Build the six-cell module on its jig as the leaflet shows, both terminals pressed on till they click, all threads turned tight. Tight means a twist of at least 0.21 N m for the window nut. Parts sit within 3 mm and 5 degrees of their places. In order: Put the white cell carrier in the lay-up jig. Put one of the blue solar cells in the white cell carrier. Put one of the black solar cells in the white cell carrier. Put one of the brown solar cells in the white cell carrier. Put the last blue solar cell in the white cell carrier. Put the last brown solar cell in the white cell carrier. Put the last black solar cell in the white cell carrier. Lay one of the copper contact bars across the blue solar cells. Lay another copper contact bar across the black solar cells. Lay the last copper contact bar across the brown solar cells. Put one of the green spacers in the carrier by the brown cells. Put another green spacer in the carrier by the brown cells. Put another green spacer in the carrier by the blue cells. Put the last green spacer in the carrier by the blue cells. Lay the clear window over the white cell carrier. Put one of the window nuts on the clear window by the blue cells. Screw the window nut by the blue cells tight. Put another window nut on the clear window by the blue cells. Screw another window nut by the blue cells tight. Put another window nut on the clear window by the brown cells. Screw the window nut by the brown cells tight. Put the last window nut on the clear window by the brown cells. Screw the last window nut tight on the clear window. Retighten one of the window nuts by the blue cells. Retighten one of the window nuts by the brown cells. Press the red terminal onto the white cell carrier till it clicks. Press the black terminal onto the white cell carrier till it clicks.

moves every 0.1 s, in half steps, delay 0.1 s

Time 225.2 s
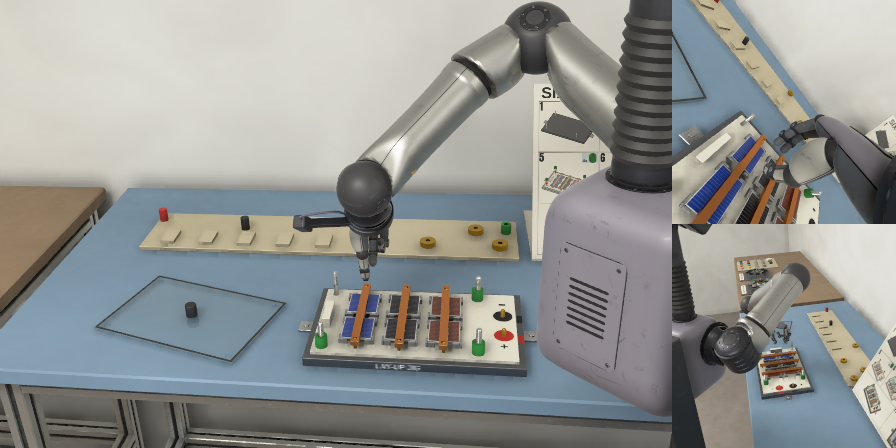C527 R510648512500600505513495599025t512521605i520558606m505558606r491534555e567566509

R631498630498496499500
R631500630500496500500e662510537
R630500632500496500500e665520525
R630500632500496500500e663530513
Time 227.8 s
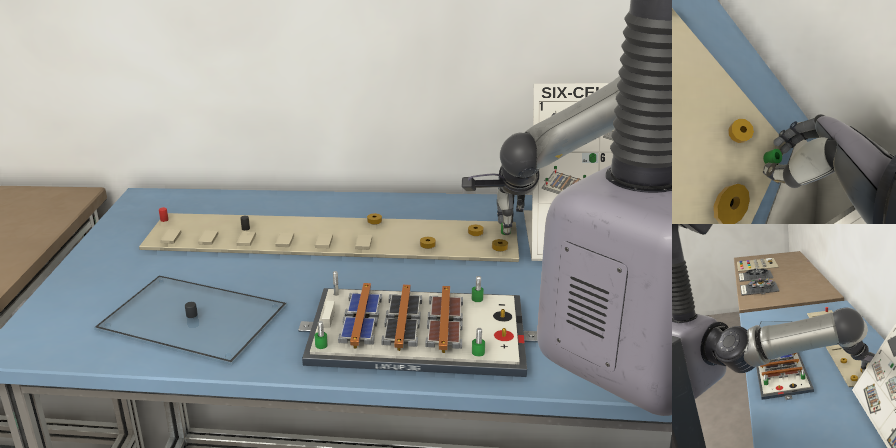C527 R569668573501600503514497599025t512521605i520558606m505558606r491534555e620583517

R499500497
hold
hold
Rt500506500i499494500m500494500
hold
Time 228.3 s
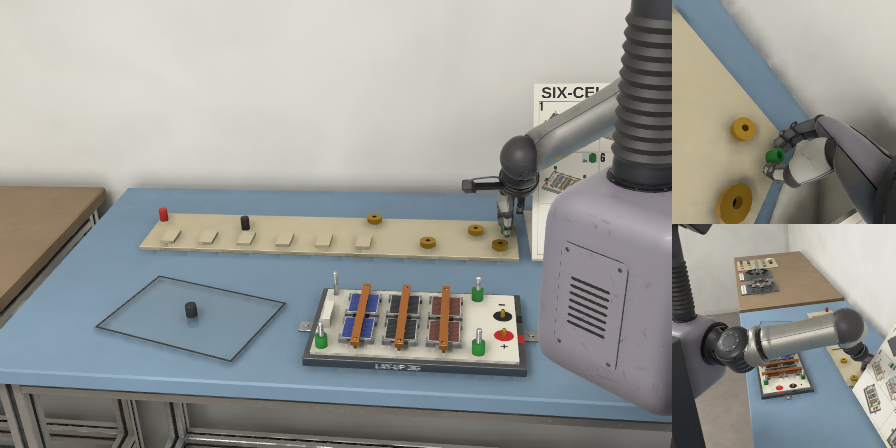C527 R569668573501600503514497599022t513522605i520557606m505557606r491534555e620583517

Ri500494500m500494500
Rt500505500i500494500m500494500
Rt500503500i500494500m500494500
Rt500502499i500498499m500498499
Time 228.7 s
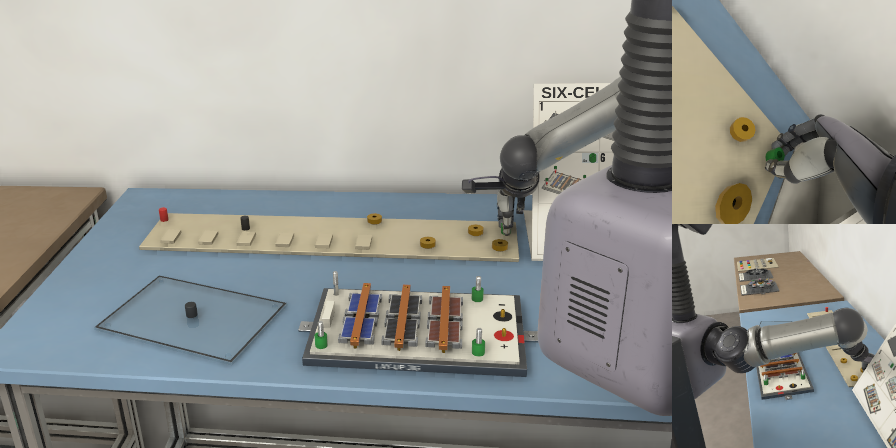C527 R569668573501600503514497599012t512526605i520550606m505550606r491534555e620583517

Rt501507498i499497499m500498498r500500499
Rt501511496i499497498m500497497r500500497
Rt501510497m500497498
Rt501510497i499495498m500495498
